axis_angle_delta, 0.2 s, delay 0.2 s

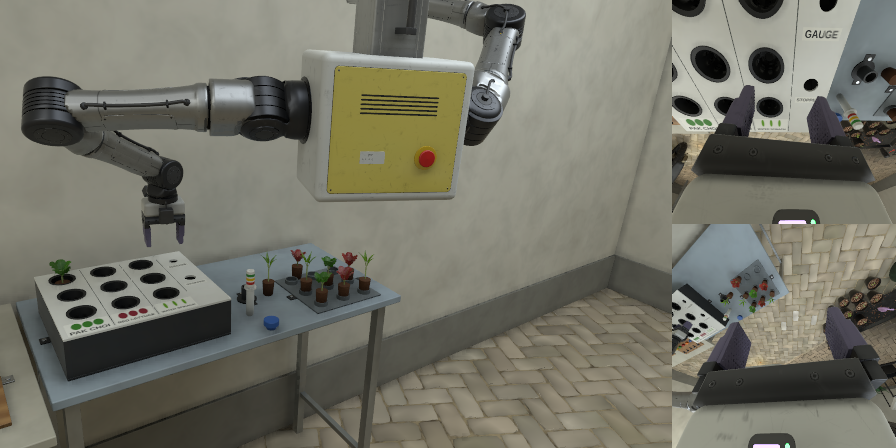R 545 -248 654, 0 0 -100, 0 -100 0, 94. L 293 432 207, 5 1 -100, 19 -98 -1, 66. Base. Camera -1007 407 706, 90 -29 -33, -29 -96 7

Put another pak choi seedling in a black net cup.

right position: 0.0 0.0 0.0
left position: -0.7 -10.2 -1.1; rotation: -0.02 -0.32 0.95 2.6
base: 0.0 0.0 0.0
